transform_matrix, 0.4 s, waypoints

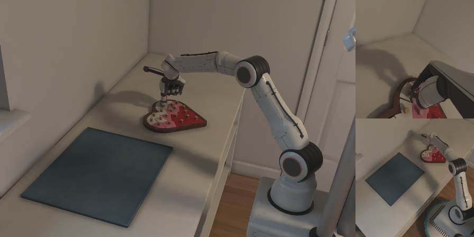R 716 -419 826, 11 1 -99, 14 -99 0, 0, tips 21 54 176, 24 76 177, 9 63 92, -14 60 82, -31 58 74. Base. Camera 158 1271 1775, 24 -83 -50, -95 -31 7
matrix: 0.984 0.140 0.113 0.716 0.139 -0.990 0.014 -0.419 0.113 0.002 -0.994 0.826; gripper: 0.000; thumb: 0.021 0.054 0.176; index: 0.024 0.076 0.177; middle: 0.009 0.063 0.092; ring: -0.014 0.060 0.082; little: -0.031 0.058 0.074
base: 0.000 0.000 0.000

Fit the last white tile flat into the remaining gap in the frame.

matrix: 0.989 0.140 0.046 0.719 0.140 -0.990 0.007 -0.417 0.046 -0.001 -0.999 0.819; thumb: 0.022 0.058 0.175; index: 0.024 0.074 0.176; ring: -0.015 0.060 0.082; little: -0.030 0.058 0.075
